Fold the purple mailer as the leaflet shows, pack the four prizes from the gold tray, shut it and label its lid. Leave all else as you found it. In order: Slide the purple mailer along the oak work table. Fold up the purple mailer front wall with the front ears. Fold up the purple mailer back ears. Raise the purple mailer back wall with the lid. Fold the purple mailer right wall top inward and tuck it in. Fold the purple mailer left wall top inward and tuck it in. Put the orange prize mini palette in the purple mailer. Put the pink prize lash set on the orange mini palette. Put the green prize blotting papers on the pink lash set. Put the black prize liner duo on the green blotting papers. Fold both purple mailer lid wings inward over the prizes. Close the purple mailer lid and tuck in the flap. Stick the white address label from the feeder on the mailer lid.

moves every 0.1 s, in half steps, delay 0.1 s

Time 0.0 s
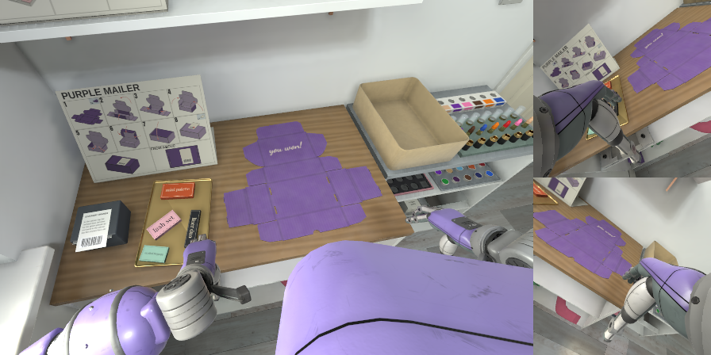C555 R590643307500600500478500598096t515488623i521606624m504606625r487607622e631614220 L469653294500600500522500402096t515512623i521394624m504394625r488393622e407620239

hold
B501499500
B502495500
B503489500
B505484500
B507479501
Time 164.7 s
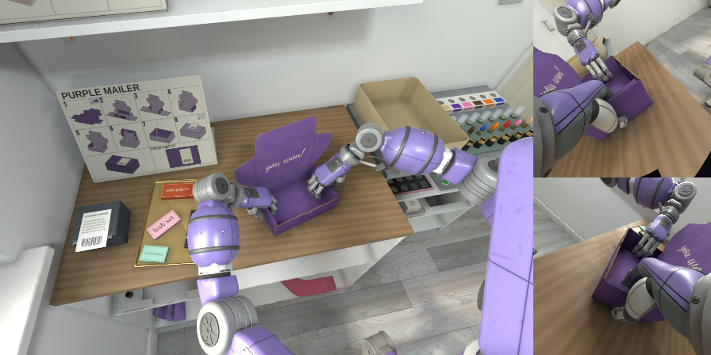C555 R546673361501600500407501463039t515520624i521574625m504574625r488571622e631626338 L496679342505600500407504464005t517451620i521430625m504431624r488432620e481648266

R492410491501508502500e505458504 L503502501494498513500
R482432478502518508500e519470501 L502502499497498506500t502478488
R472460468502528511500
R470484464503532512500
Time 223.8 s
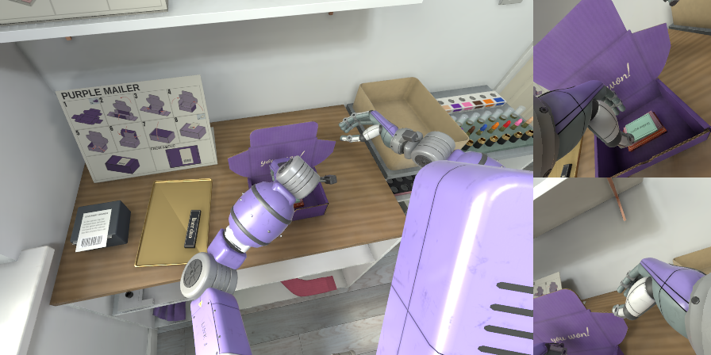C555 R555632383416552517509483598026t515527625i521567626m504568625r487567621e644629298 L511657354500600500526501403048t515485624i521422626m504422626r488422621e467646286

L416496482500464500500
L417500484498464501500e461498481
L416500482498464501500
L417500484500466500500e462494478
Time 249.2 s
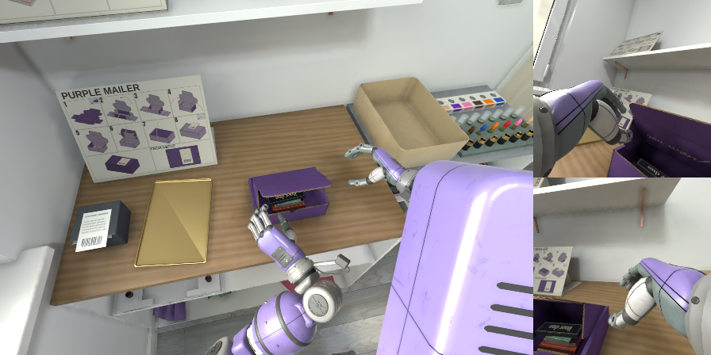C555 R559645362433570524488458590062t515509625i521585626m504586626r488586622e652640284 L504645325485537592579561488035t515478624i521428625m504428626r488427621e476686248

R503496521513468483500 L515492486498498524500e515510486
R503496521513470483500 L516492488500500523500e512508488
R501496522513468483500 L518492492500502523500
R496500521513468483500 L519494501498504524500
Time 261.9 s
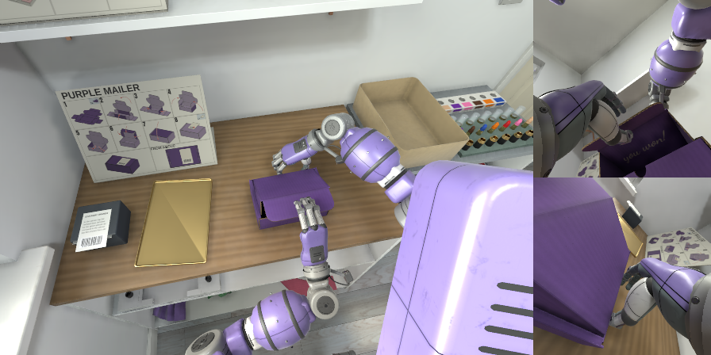C555 R520671378497598517401499484062t519508624i524586625m504586625r488586622e588631319 L526649332478508597502600492037t515479624i521427626m504427626r488427622e468681251

Rt497500500i498500500
Ri498500500 L500500500500500500500
hold
L500502500t500498500i500504500m500502500r500503500
L501508495t500496500i500506500m500505500r500505500
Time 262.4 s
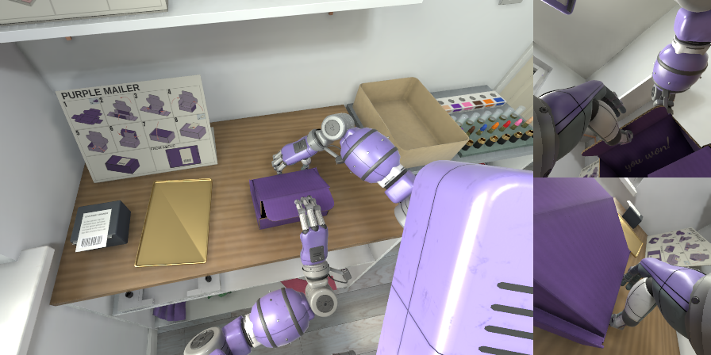C555 R520671378497598517401499484063t516508624i522586625m504586625r488586622e588631319 L526648332478504597501600496037t515479624i521427626m504427625r488427622e468680252

L502512487i500506500r500505500
L501508490t500496500i500506500m500505500r500505500
Lt500497500i500506500m500505500r500505500
Lt500497500i500506500m500505500r500505500
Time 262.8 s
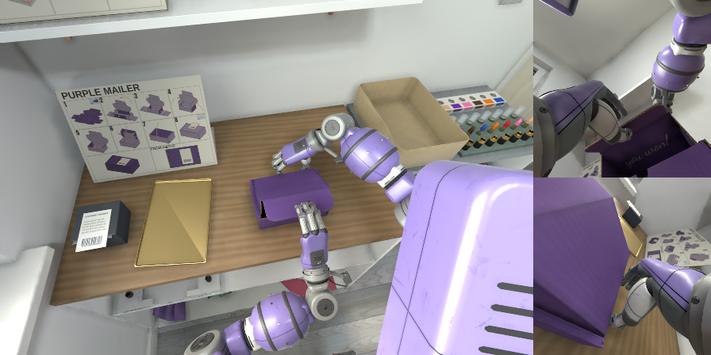C555 R520671378497598517401499484063t516508624i521586625m504586625r488586622e588631319 L526650330478504597501600496024t515474624i521436626m504434625r488434622e468681251

Lt500496500i500506500m500505500r500505500
Lt500496500i500506499m500505500r500505500
Lt500496500i500506499m500505500r500505500
Lt500496500i500506500m500505500r500505500
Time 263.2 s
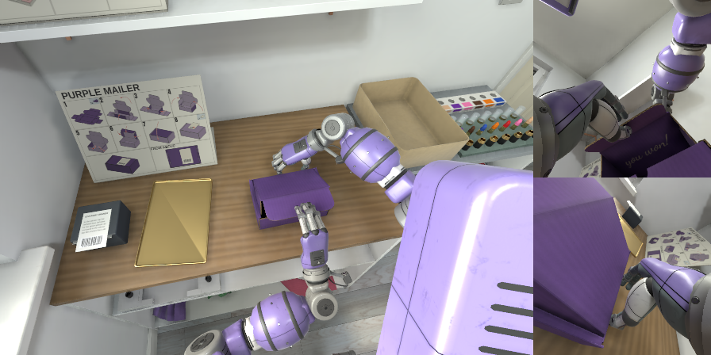C555 R520671378497598517401499484063t516508624i521586625m504586625r488586622e588631319 L526650330478504597501600496013t515470624i521443625m504440625r488440622e468681251

Lt500496500m500505500r500505500
Lt500495500i500505500m500505500r500505500
Lt500495500m500505500r500506500
Lt500495500m500505500
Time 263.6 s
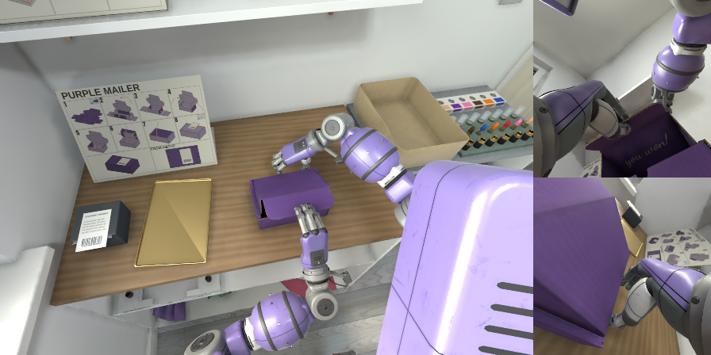C555 R520671378497598517401499484063t516508624i521586625m504586625r488586622e588631319 L526650330478504597501600496003t515466624i521449626m504446625r487447622e468681251

Lt500499500m500501500
Lt501487496i499508497m500502498r500505500
Lt503474489i499516493m500506496
Lt504465482i498521489m501509495r501506497
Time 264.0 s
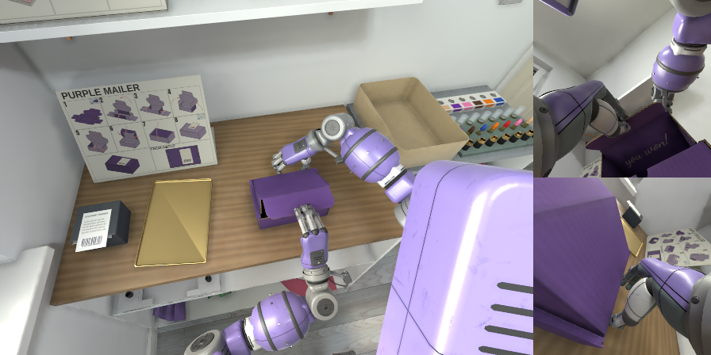C555 R520671378497598517401499484063t516508624i521586625m504586625r488586622e588631319 L526649330478504597501600496000t515464624i520450625m504449625r487450623e468681251

Lr502508496
Li501521489m501508496
L498500508502500499500i499521490r501507496
L496500516504500500500
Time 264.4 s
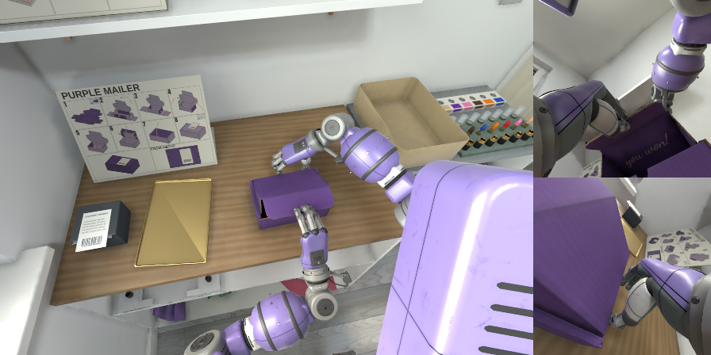C555 R520671378497598517401499484063t516508624i521586625m504586625r488586622e588631319 L526649331478503597500600497000t516462624i521451625m505450624r487450622e468681251

L496500521507500500500
L494502522508500502500
Rt500500501 L494502525507500500500
L493504527504500500500
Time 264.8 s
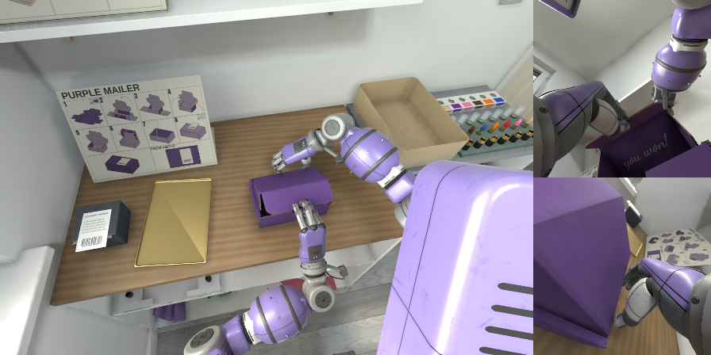C555 R520671379497598517401499484063t514508624i521586625m504586625r488586622e588631319 L525649335478497597499600503000t516463624i520451625m505450624r486451622e468680254

L491504528503500501500
Ri501499500 L491504528503498501500
Rt502500500 L492508530503498501500
Rt503500500 L492510530502500499500
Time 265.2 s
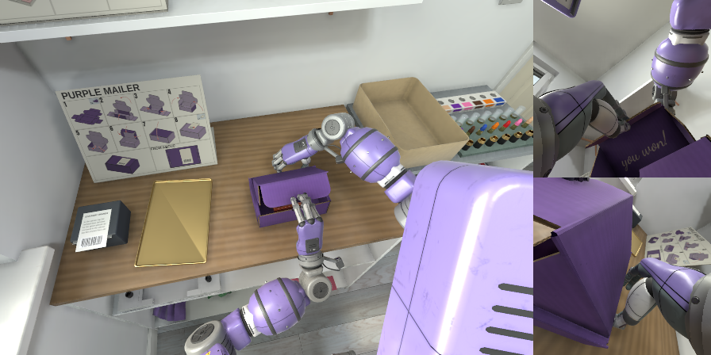C555 R520671379497598517401499485063t513508625i520586625m504586625r488586622e588630319 L524649339477493597498600507000t516464624i520451625m505450624r487451621e468679256

L492512530
Rt504500500 L493516527
Rt505500500i503499500
L496512514
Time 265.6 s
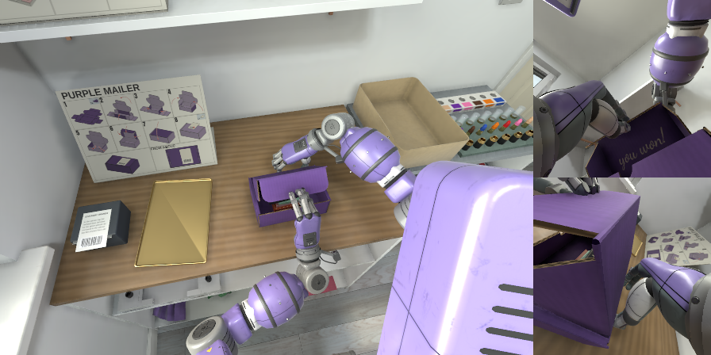C555 R520671379497598517401499485062t513509624i519586625m504586625r488586622e587630319 L523649343477490597498600509001t515466625i520451625m505449624r486451622e469678258

Rt506499500 Lt504462481i498520490m499508497r502506497
hold
Rt506499500i503498501
hold
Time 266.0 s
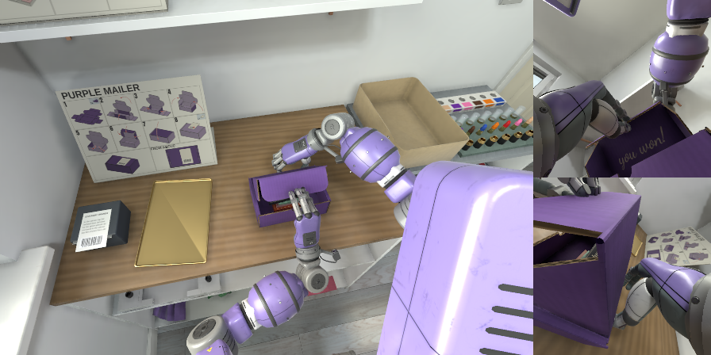C555 R520671379497598517401499485062t514508624i520586625m504586625r488586622e587630319 L523649343477490597498600510001t516466625i522451625m504448625r487450621e469678258

Rt506499500i503499500
Ri503498500 Lt503467485i497517492m501508497r501504498
L497516511490500499500t501485496i499507497m500503499r501502499
L497520511486500496500t500501500i500499500m500499500r500499500
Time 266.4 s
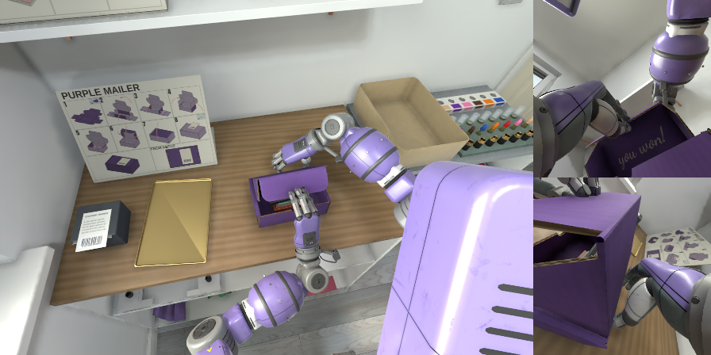C555 R520670379497598517401499485063t515508624i522585626m504586625r488586622e587630319 L523649343477491597498600509003t516467625i522451625m504448625r487451621e469678258

L499518510481502495500e495500496
L500512507476502495500t500499499i500499500m500499500r500497500e494500497
Rt503500500i501499500 L499508503471500494500t500499499i500499500m500499499r500497500
Rt502501500 L499508503467500491500t500501499i500496500m500497499r500494500
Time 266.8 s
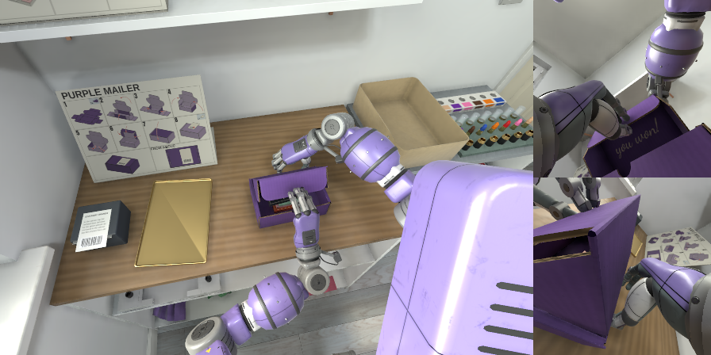C555 R520670379497598517401499484063t517507624i522585626m504586625r488586622e588630319 L523652344477507597501600494011t516471625i522447626m503443626r487448621e469679257

L499506503464500491500t500505499i500486500m500491499r500489500
Rt501501500i500500499 L500504500464500493500t499510499i499481498m500485500r500485500
L499504498463500492500t499510500i499478496m501486501
Rt500501500 L499504498463500492500t500505500i498483496r500489500e508500507
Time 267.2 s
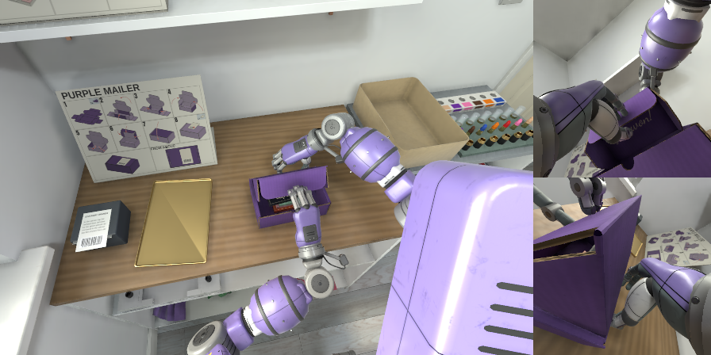C555 R520671379497598517401499484062t517508624i522584625m504586625r488586622e588631319 L523654344479533592508594468034t515479624i522428625m504431624r487434621e470680255

Ri500501501 L501506497464500493500t500501500i499495499
Ri500501501 L502506499466500494500t500499500i500504502m500498501
L502510499470500492500i501507503
Rt500501501 L502512499475500494500t500499500
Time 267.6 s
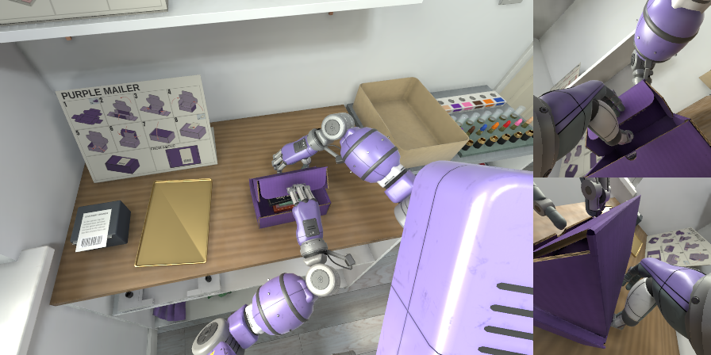C555 R520670379497598517401499484063t516508624i521585626m504586625r488586622e588631319 L523656342481556581513583446039t515480624i521424625m504426625r487427621e473680257

Ri499500500 L500516500482500497500i500504501
L498518501486500496500i500503500m500501500
Rt500501500 L500522500492500498500
L500524500e495500496
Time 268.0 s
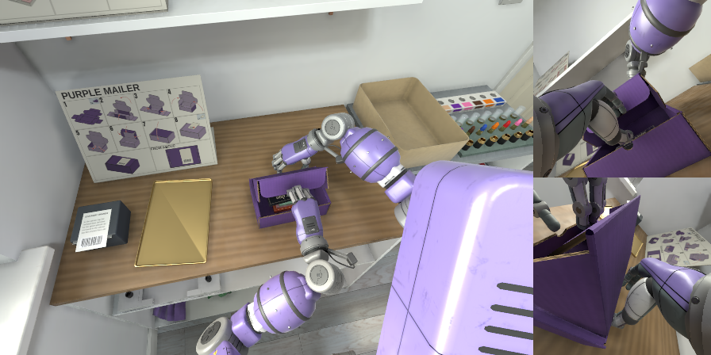C555 R520671378497598517401499484063t516508625i520585626m504586625r488586622e588631319 L523659342483564575514577438036t515479624i521428625m504427626r487427621e475680258

Ri501500500 L500518500
Li500499500
L498504504
Lt500503500
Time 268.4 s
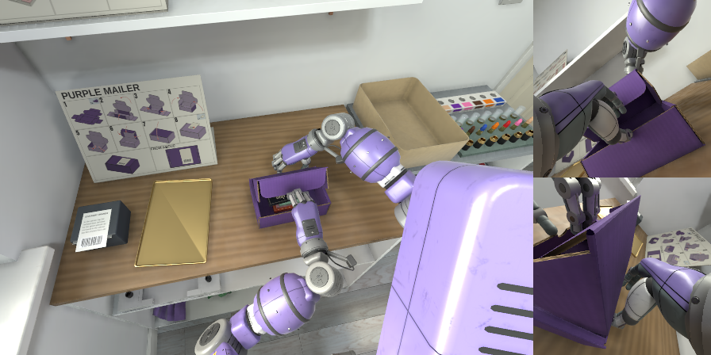C555 R520671378497598517401499484062t515508625i521585626m504586625r488586622e588631319 L524662341483564575514577437034t515477624i521428625m504428625r487427621e474681257

Lt500501500i500502500m500501500r500501500
Rt500500499 L500490496t500494499i500504499r500502500
L502476487t501483497i499509498m500504499
L503466485499498498500t502474492i499514496m500506498
L503464485497498499500t500504501i500498501m500498501
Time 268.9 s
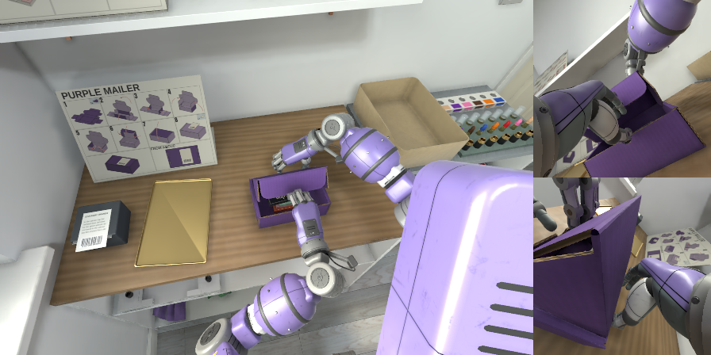C555 R520671378497598517401499484062t515509624i521585626m504586625r488586622e588631319 L524659340483564574514576437019t515468622i521434624m504433624r487429621e475681258

Rt500499500 L504464484495500499500t499513503
L504464484492500498500m500493503e514490524
L503468489490500499500
L501480495m499496501
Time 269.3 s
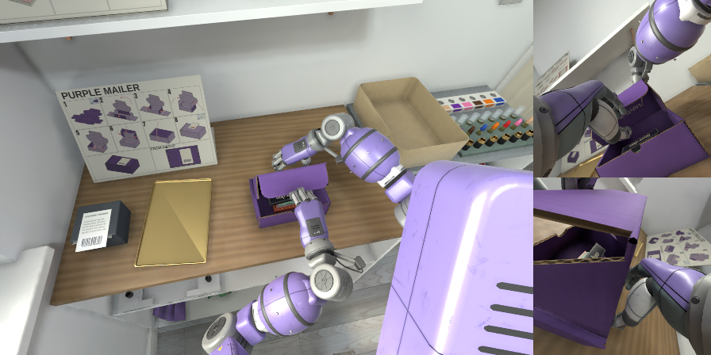C555 R520671378497598517401499484062t515508624i521585626m504586625r488586622e588631319 L525651336483568571516573434029t515475624i521431625m504430625r487430621e479679263

hold
Rt500499501
L500500500m500499500
L500498500
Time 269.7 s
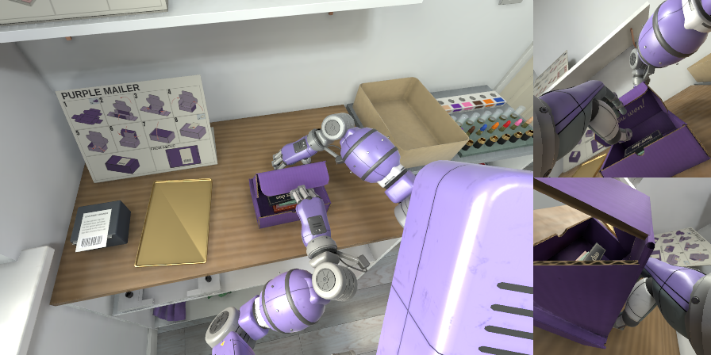C555 R520671378497598517401499484063t515507624i521585626m504586625r488586622e588631319 L525649335483569570516572433031t515476624i521430625m503429626r487430621e480679263

Ri501501499 L501488497496500498500
Rt501501500 L501476495492500498500m501500500
L501466495486500496500
R502500499 L501462495482500497500m500501500
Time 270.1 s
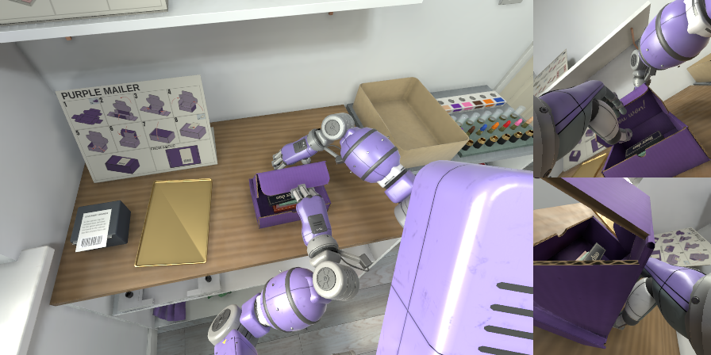C555 R520671378497598517401499484063t515507625i521585625m504586625r488586622e588631319 L525646334484572567517569430031t515476624i521430625m504429626r487430621e483677267

L498456504476500495500
Ri500500501 L493454516474500495500e537452559
L490456527473500493500e525442562
L489464532474500495500e520444551
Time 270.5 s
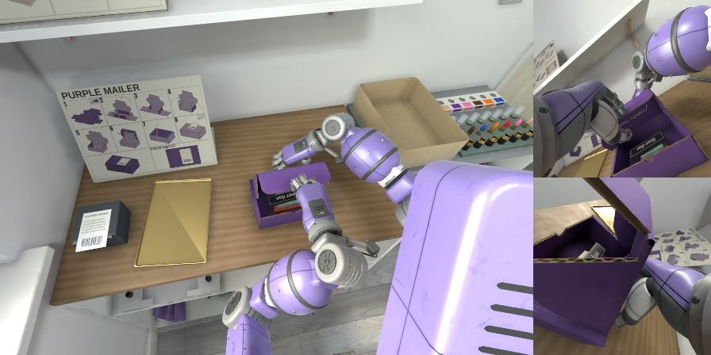C555 R520671378497598517401499484063t515508625i522586625m504586625r488586622e588631319 L524637336487584553519555419031t515476624i521430625m504429626r487429621e491668279

L486476540476500495500e507452540
L486490547482500497500e488458530
L487498545489500497500e475466521
Ri500499500 L489500537492500498500e474472515
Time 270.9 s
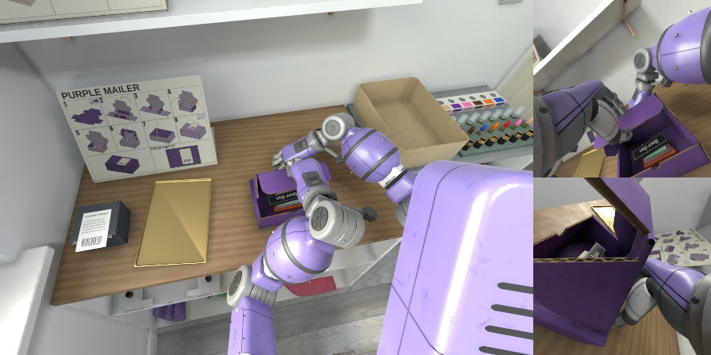C555 R520671378497598517401499484063t515508625i521586626m504586625r488586622e588631319 L522633344490592539521540411031t515476624i521430625m504429626r487429621e489658286

L493500520e484484509
L497500506499500498500e493494504
hold
hold
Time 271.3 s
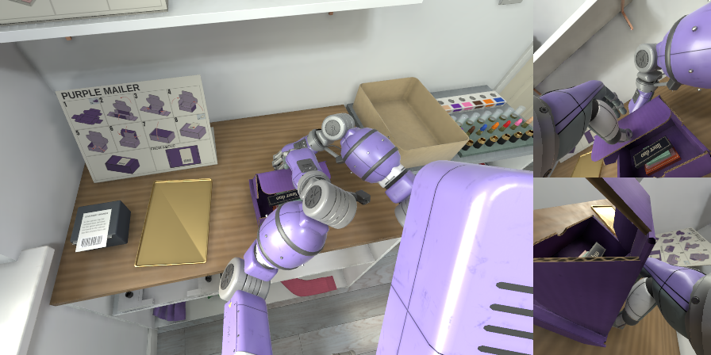C555 R520671378497598517401499484063t515508625i521586625m504586625r488586622e588631319 L520633348492593536521537410031t515476624i521430625m504429626r487429621e487656287

L498494508508500502500
L497490518514500504500
Ri499499500 L498498520503500501500
L497508515490500499500e492484507
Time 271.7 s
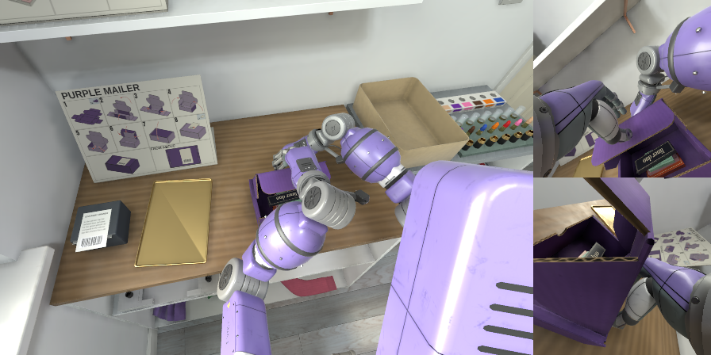C555 R520671378497598517401499484063t515508625i521586626m504586625r488586622e588631319 L520632350490591541521542412031t515476624i521430625m504429626r487429621e486656287

L498518508492500498500e479486503
Ri500501500 L498526501e470496497
Ri501501500 L499528498e474504492
L500526500e479504491
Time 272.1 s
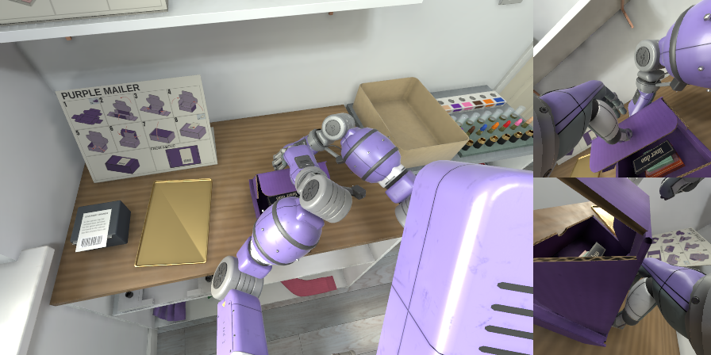C555 R520671378497598517401499484062t515508625i520585626m504586625r488586622e588631319 L520636352491593537521538410031t515476624i521430625m504429626r487429621e483654287

L499528503497500499500e483504494
L499526505495500499500e485502495
L497524511e487498498
L496520514495500499500e487494501
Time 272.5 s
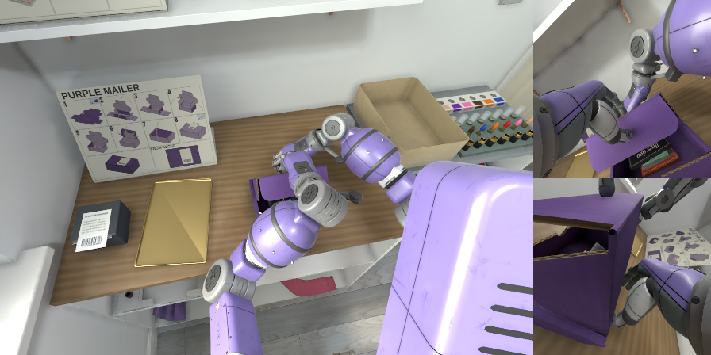C555 R520671378497598517401499484063t515508625i521586626m504586625r488586622e588631319 L520641352492593535521536409032t515477624i521430625m504429626r487429621e479655286

L496520516490500499500e491488505
L496514516486500496500e495484507
L495512512489500497500
hold
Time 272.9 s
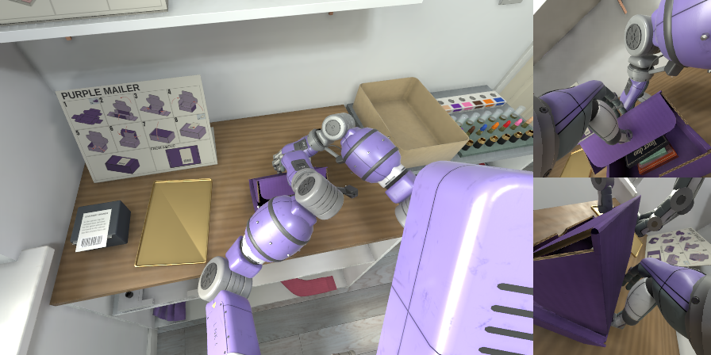C555 R520671378497598517401499484063t515508625i521586626m504586625r488586622e588631319 L519645355494596527522528407033t515478624i521430625m504429626r487429621e477652287

Ri500499500 L499504503t501497501
Rt500500499
Lt500496500
L501506497495500499500e498496501
